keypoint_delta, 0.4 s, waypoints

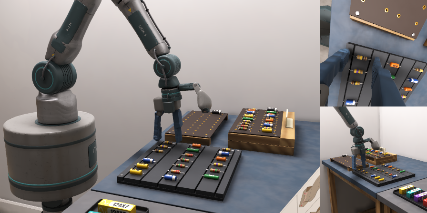R 55 369 1092, 13 99 -5, 92 -14 -36, 61. Camera 394, 0 23 97, 100 1 0

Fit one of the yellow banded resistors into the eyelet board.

R500511500
